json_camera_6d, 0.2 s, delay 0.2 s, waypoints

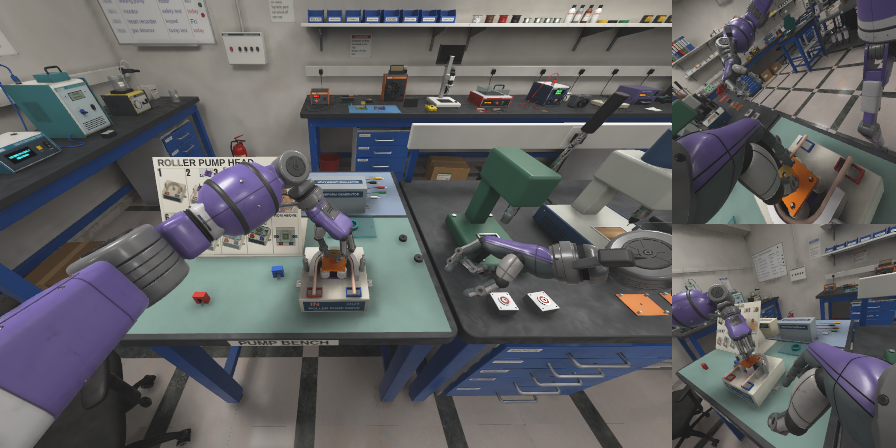R 237 104 427, -68 65 33, -27 -64 72, 26, tips 15 18 124, 15 75 125, 6 44 74, -10 40 66. L -6 73 547, 1 75 66, -92 -26 31, 14, tips 21 -32 123, 24 -60 124, 5 -62 125, -10 -43 56. Base. Head 0 41. Camera 545, 0 -75 -66
{"right": {"position": [0.237, 0.104, 0.427], "rotation": [-0.680, -0.407, -0.610, -0.266, -0.638, 0.723], "gripper": 0.026, "thumb": [0.015, 0.018, 0.124], "index": [0.015, 0.075, 0.125], "middle": [0.006, 0.044, 0.074], "ring": [-0.010, 0.040, 0.066]}, "left": {"position": [-0.006, 0.073, 0.547], "rotation": [-0.400, 0.605, -0.689, -0.916, -0.258, 0.306], "gripper": 0.014, "thumb": [0.021, -0.032, 0.123], "index": [0.024, -0.060, 0.124], "middle": [0.005, -0.062, 0.125], "ring": [-0.010, -0.043, 0.056]}, "base": [0.000, 0.000, 0.000], "head": [0.001, 0.722]}

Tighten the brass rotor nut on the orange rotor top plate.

{"right": {"position": [0.238, 0.104, 0.428], "rotation": [-0.680, -0.408, -0.610, -0.266, -0.638, 0.723], "gripper": 0.026, "thumb": [0.015, 0.018, 0.124], "index": [0.015, 0.074, 0.125], "middle": [0.006, 0.044, 0.074], "ring": [-0.010, 0.040, 0.066]}, "left": {"position": [-0.005, 0.072, 0.548], "rotation": [-0.358, 0.619, -0.699, -0.934, -0.239, 0.267], "gripper": 0.001, "thumb": [0.010, -0.054, 0.114], "index": [0.022, -0.050, 0.121], "middle": [0.005, -0.049, 0.119], "ring": [-0.010, -0.043, 0.056]}, "base": [0.000, 0.000, 0.000], "head": [0.001, 0.721]}
